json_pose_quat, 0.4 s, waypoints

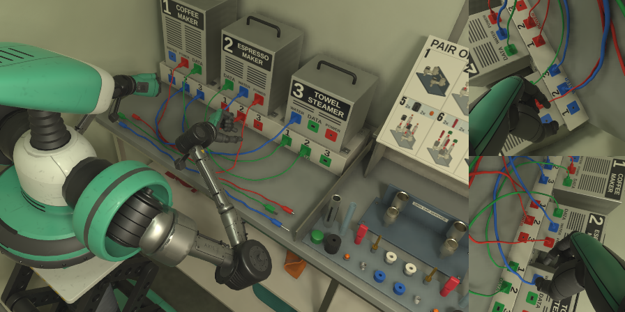R 493 -124 171, 72 -47 -51, 55 84 0, 13, tips 15 27 124, 15 67 125, 6 44 74, -10 40 65, -22 39 59. L 532 282 133, 66 62 -43, -61 77 17, 13, tips 15 -27 125, 16 -67 125, 7 -43 74, -10 -40 66, -21 -39 60. Base. Camera -240 -652 983, 57 41 -71, 62 -79 4
{"right": {"position": [0.493, -0.124, 0.171], "rotation": [0.473, 0.246, 0.834, -0.142], "gripper": 0.013, "thumb": [0.015, 0.027, 0.124], "index": [0.015, 0.067, 0.125], "middle": [0.006, 0.044, 0.074], "ring": [-0.010, 0.040, 0.065], "little": [-0.022, 0.039, 0.059]}, "left": {"position": [0.532, 0.282, 0.133], "rotation": [0.475, -0.236, 0.812, 0.243], "gripper": 0.013, "thumb": [0.015, -0.027, 0.125], "index": [0.016, -0.067, 0.125], "middle": [0.007, -0.043, 0.074], "ring": [-0.010, -0.040, 0.066], "little": [-0.021, -0.039, 0.060]}, "base": [0.000, 0.000, 0.000]}

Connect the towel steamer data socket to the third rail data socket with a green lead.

{"right": {"position": [0.464, -0.238, 0.117], "rotation": [0.394, 0.437, 0.779, -0.217], "thumb": [0.015, 0.026, 0.124], "middle": [0.006, 0.043, 0.074], "ring": [-0.010, 0.041, 0.065]}, "left": {"position": [0.478, 0.324, 0.107], "rotation": [0.405, -0.441, 0.750, 0.280], "gripper": 0.014, "thumb": [0.016, -0.027, 0.125], "index": [0.015, -0.067, 0.125], "little": [-0.021, -0.039, 0.059]}}
